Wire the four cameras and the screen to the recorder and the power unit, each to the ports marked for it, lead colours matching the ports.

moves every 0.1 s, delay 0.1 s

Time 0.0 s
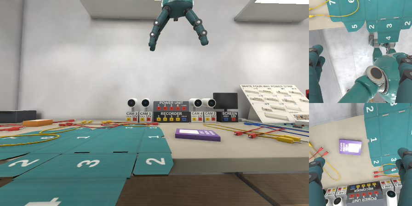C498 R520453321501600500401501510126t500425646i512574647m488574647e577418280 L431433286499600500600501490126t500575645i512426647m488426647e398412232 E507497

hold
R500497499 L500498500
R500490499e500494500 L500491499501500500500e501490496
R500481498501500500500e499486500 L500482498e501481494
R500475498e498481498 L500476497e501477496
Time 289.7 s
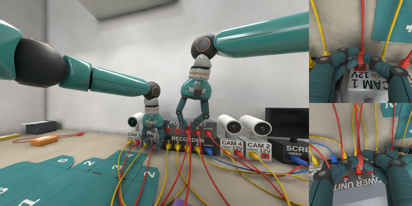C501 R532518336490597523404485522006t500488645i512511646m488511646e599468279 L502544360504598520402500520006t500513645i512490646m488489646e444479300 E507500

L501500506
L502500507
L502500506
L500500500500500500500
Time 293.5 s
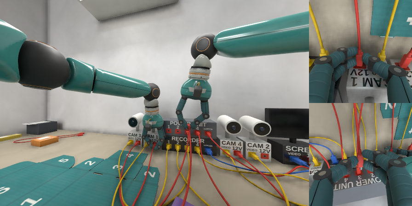C501 R532518336490597523404485522006t500488645i512511646m488511646e600468280 L502544363505598521403500524005t500510644i512489646m488488646e444480301 E507500

L499499502
L499499501
hold
hold
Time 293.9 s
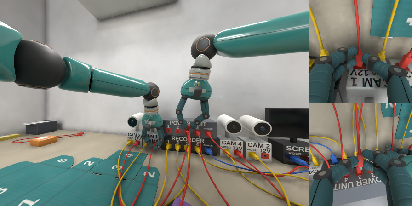C501 R532518336490597523404485522006t500488645i512511646m488511646e599468279 L502544362505597522403500524004t500509644i512489646m488487646e443480300 E507500

L499499501t500474484
L499498500t500481489i500517492m500517492
L498493497t500497498i500503498m500504498
R498500501 L496487493t500509501i500494500m500495500
R491498504 L493478488t500510502i500492501m500495500
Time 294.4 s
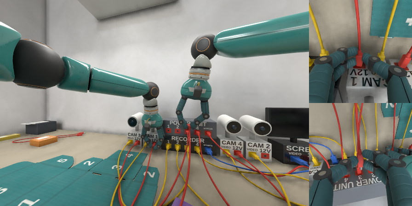C501 R532518336490597522404485522006t500488645i512511646m488511646e599468279 L502543361505597522403500524006t500510644i512489646m488486647e442480300 E507500

R483498508 L488471484499500500500t500511502i500492501m500495500
R476501515 L481470480496500501500t500505501i500496500m500497500e476479497
R472505520 L476469479495500501500t500501500i500499500m500499500
R474511523 L471468478494500501500
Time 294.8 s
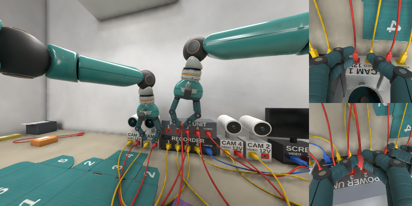C501 R524518341490597522404485522006t500488645i512511646m488511646e588468284 L495530353504598519403500524022t500520646i512481647m488481647e429470299 E507500

R479518522 L468472479494500502500
R487520518 L471476482494500502500
R495518513 L477483486495500502500
R499514509 L484489491496500501500
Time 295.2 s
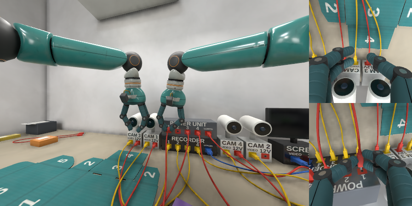C501 R516525348490597522404485522006t500488645i512511646m488511646e579472287 L484520345503599512403500524022t500520646i512481647m488481647e420466296 E507500

R500509505 L490493494
R501505502 L495497497
L498499499
hold
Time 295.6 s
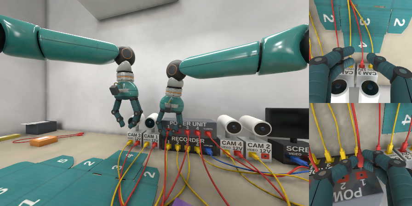C501 R516530351490597523404485522006t500488645i512511646m488511646e577475287 L478516342502600509403500524022t500520646i512481647m488481647e416464294 E507500

hold
R500499501
R501499503
R501499505
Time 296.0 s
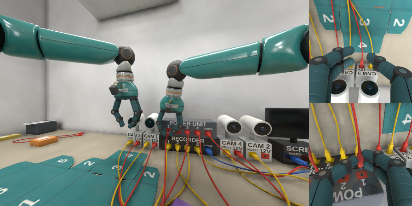C501 R516529351490597523404485522006t500488645i512511646m488511646e577475287 L478517342502600509403500524022t500520646i512481647m488481647e416464294 E507500

R501500506
R501500506
R501500505
R500499505
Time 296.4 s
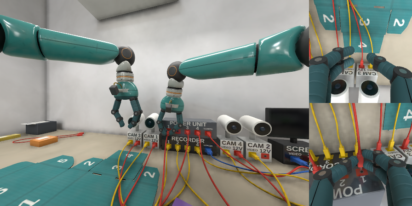C501 R517529354490597523404485522006t500488645i512511646m488511646e575475287 L478517342502600509403500524022t500520646i512481647m488481647e416464294 E507500

R501499506
R501500506
R502500505
R502500505
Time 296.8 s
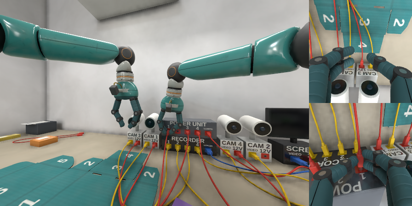C501 R517529356490597522404485522006t500488645i512511646m488511646e573475288 L478516342502600509403500524022t500520646i512481647m488481647e416464294 E507500

R502500507
hold
R502500505
hold
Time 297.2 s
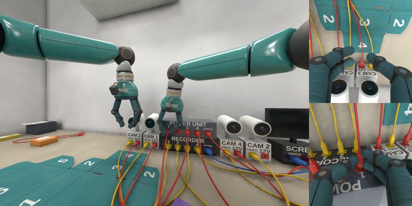C501 R517529357490597522404485521006t500488645i512511646m488511646e572475288 L478516342502600509403500524022t500520646i512481647m488481647e416464294 E507500

hold
R501500502t500513494i500487494m500488495
R501499500t500504499i500496499m500497499
Rt500499500i500501500m500501500
R500500500501500500500t500498500i500502500m500502500
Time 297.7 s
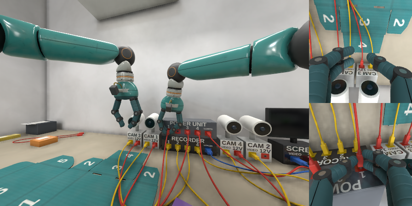C501 R517529357490597522404485522008t500486645i512512647m488512647e573475288 L478517342502600509403500524022t500520646i512481647m488481647e416464294 E507500

R500501499502501500500t500497500i500503500m500503500
R501502497503501499500t500497500i500504500m500504500
R501503496504502499500
R501503497504502499500i500504500
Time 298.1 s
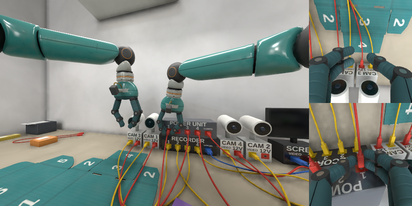C501 R518530356491596527404484523015t500483645i512515647m488516647e576475287 L478517342502600509403500524022t500520646i512481647m488481647e416464294 E507500

R500502498t500499500
R500500499m500501500
Rt500499500
hold
Rt500504500i500495500m500496500
Rt500505500i500494500m500495500
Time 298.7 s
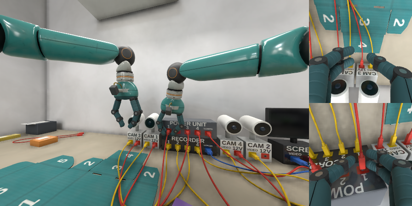C501 R518530356492595529404485523018t500482646i512518647m488517647e577475287 L478517342502600509403500524022t500520646i512481647m488481647e416464294 E507500

R500501501501499500500t500505500m500495500
Rt500505500i500494500m500500499
Rt500505500i500494500m500501500
R501499501498500501500t500505498i500496498m500495498
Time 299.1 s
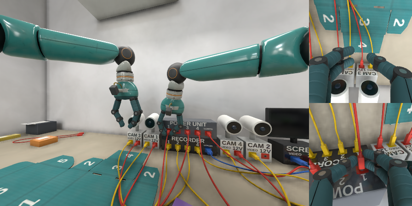C501 R518530356491595530404484522009t500487646i512512647m488514647e577475287 L478516342502600509403500524022t500520646i512481647m488481647e416464294 E507500

R501498502496501501500t500515492i500487494m500484495
R500498503497501501500t500521488i500482490m500480492
R501498505t500523487i500480490m500480491
R503499508500500500500t500525485i500479489m500479490
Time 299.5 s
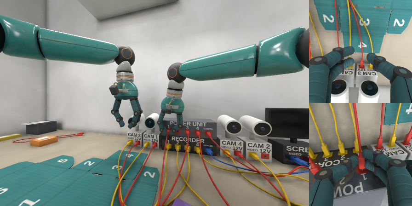C501 R517530356490596525404484523005t500489645i512511646m488513646e575475287 L478516342502600509403500524022t500520646i512481647m488481647e416464294 E507500

R504499511t500527483i500477488m500477489
R504499511t500527483m500476488
R505499512
hold
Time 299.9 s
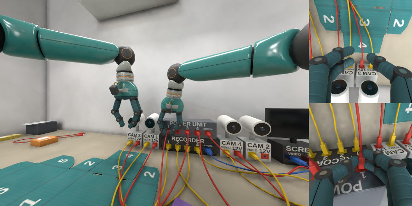C501 R518530358490597524404484523004t500490644i512511646m488512646e573476288 L478516342502600509403500524022t500520646i512481647m488481647e416464295 E507500

hold
R504500508e502495500
R503500504
R502500502
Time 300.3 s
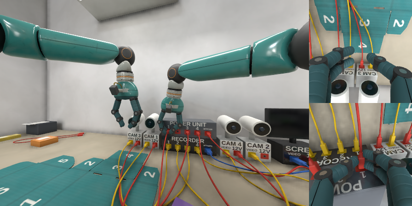C501 R518529358490596524404484523004t500490644i512511646m488512646e574474288 L478516342502600509403500524022t500520646i512481647m488481647e416464295 E507500

R502500500
hold
hold
R501500500 L492500502499502500500t500501500i500499500m500499500
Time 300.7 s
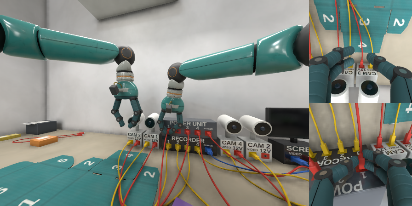C501 R518529357490596525404484523004t500490644i512510646m488513646e575474288 L478516342502600509403500524022t500520646i512481647m488481647e416464294 E507500

R501499499t500519489i500484492m500483492 L483500505499504500500
R501495496500501500500t500503498i500497498m500495498 L476500507500506500500e485497493
R503489491500502500500t500492501i500507500m500504500 L471500507500507500500
R507482483499504499500t500490502i500508501m500505500 L470499507500508500500
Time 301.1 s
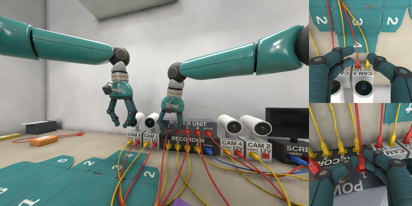C501 R518529356490596526404484523005t500490644i512511646m488514647e576474287 L472516343502600508404500529023t500521646i512481647m488480647e412464292 E507500

R515479477499507499500t500489502i500509501 L470500507500508500500
R523481473498510499500t500495501i500504501 L469499508500507499500
R530485469496513499500i500501500m500501500 L469500509500507499500
R534488468496515499500 L470499509500507500500
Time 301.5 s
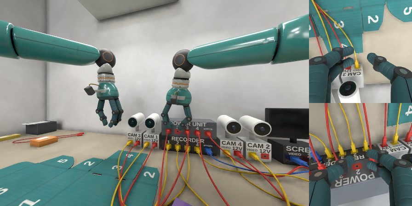C501 R525521347494597525407486533022t500480646i512519647m488518647e585469285 L458516347504600507408501540023t500521646i512480647m488480647e404465288 E507500

R536491469496515500500 L470499508499508500500
R537493470496515500500e534492482 L469499507500508500500
R538495470495516499500e532491481 L469500508500507500500
R539496471495516500500e531493479 L469500508500507500500e492497494
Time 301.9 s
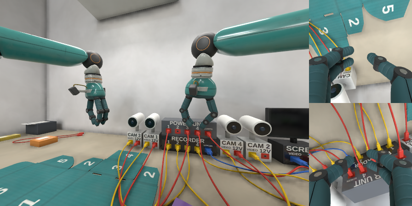C501 R543516332501598520419489557022t500480646i512519647m488519647e605465276 L442516351505600507414501552023t500521646i512480647m488480647e398465284 E507500

R539496471496516500500 L470499508500507500500
R539496471496516500500 L470498508500507499500
R539499472495516500500 L470501508499508500500
R540499473495516501500 L468500509500508500500
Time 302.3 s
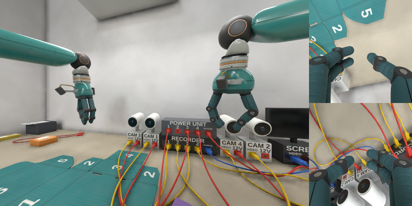C501 R561515319505599514435493576022t500480646i512519647m488519647e618463265 L429516354507600505421502561023t500521646i512480647m488480647e395465283 E507500

R539499473496516501500 L470499508500507500500
R533499477497513501500 L476499506500506500500
R524500484497510501500 L483500505500504500500
R512500492 L490501503500502500500
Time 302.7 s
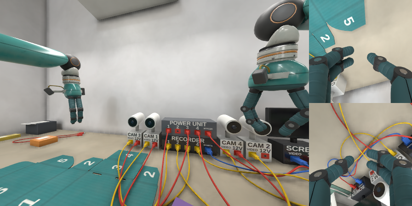C501 R575514309506600508452496588022t500480646i512519647m488519647e627462255 L418515357507600504427502568024t500521646i512480647m488480647e395465282 E507500

R503500498
L499500500
hold
hold
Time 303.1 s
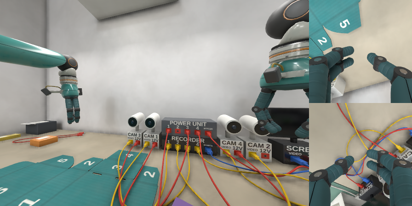C501 R578514307505600506456497590022t500480646i512519647m488519647e629461252 L415515357507600504428502570024t500521646i512480647m488480647e395466282 E507500

hold
B498502499
B494508496
B488516492
B483523488
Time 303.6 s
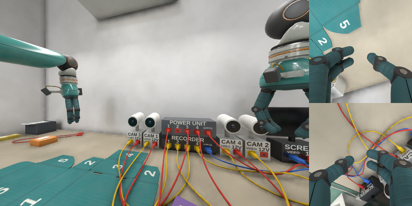C501 R578515307505600506456497590022t500480646i512519647m488519647e629461253 L415515357507600504428502570024t500521646i512480647m488480647e395466282 E507500

B479528486
B477530485
R500500500 B478530485
B480527486
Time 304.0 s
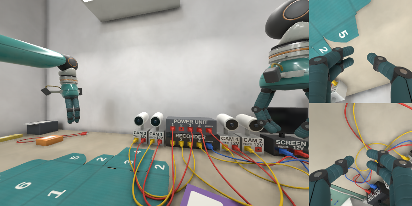C501 R578514307505600506456497590022t500480646i512519647m488519647e629462252 L415515357507600504428502569024t500521646i512480647m488480647e395466283 E507500

B484521488
B489514492
B495506496
B499503498
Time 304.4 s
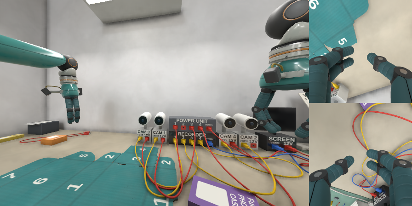C501 R578514307506600506456497590022t500480646i512519647m488519647e629462252 L415515358508600504428502570024t500521646i512480647m488480647e395466283 E507500

B500507497
B499513493
B498520489
B497525486
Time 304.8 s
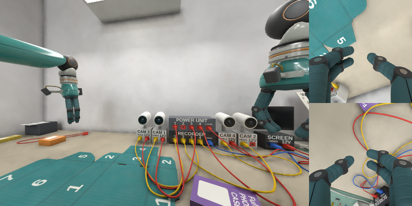C501 R578514307505600506456497590022t500480646i512519647m488519647e628461252 L415515357507600504428502569024t500521646i512480647m488480647e395466282 E507500

B496529484
B496532483
B496533482
B497534481
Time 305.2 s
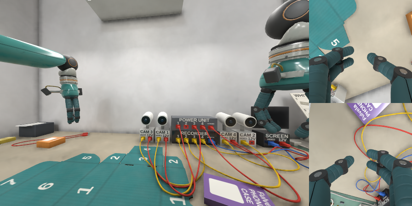C501 R578514307505600506456497590022t500480646i512519647m488519647e629461252 L415515357507600504428502569024t500521646i512480647m488480647e395466282 E507500

B497534481
B496533482
B496530484
B497526486
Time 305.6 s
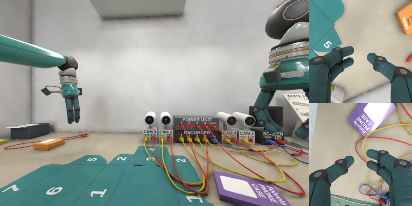C501 R578514307505600506456497590022t500480646i512519647m488519647e630461253 L415515357507600504428502569024t500521646i512480647m488480647e396466282 E507500

B498521488
B499517490
B499511494
B499505497
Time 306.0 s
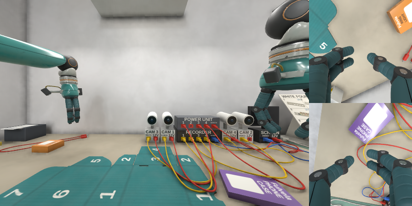C501 R578514307506600506456497590022t500480646i512519647m488519647e629461252 L415515357508600504428502570024t500521646i512480647m488480647e395466282 E507500

B499504498
B499509495
B499517490
B498524487
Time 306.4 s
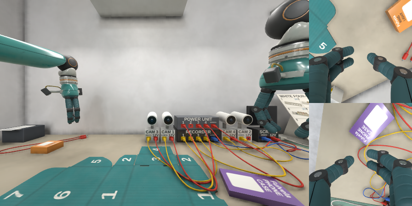C501 R578515307505600506456497590022t500480646i512519647m488519647e629461252 L415515357507600504428502569024t500521646i512480647m488480647e395466282 E507500

B498529485
B498531483
B498531483
B498527485
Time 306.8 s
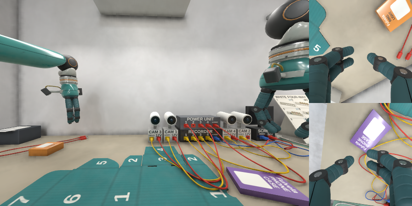C501 R578514307505600506456497590022t500480646i512519647m488519647e629461252 L415515357507600504428502569024t500521646i512480647m488480647e395466282 E507500

B498521488
B499515492
B499508496
B500503498
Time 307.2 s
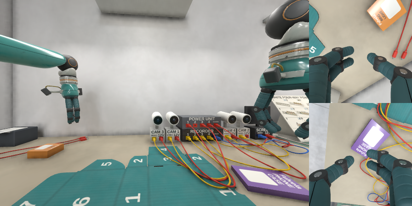C501 R578514307506600506456497590022t500480646i512519647m488519647e629461252 L415515357508600504428502570024t500521646i512480647m488480647e395466282 E507500

B502505497
B503511494
B504517492
B506523489
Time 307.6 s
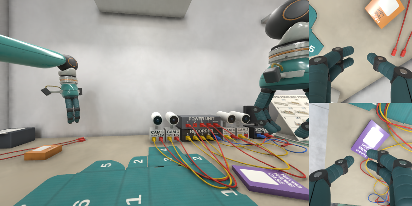C501 R578514307505600506456497590022t500480646i512519647m488519647e628462252 L415515357507600504428502569024t500521646i512480647m488480647e395466282 E507500

B507527487
B508530485
B509533484
B509534483
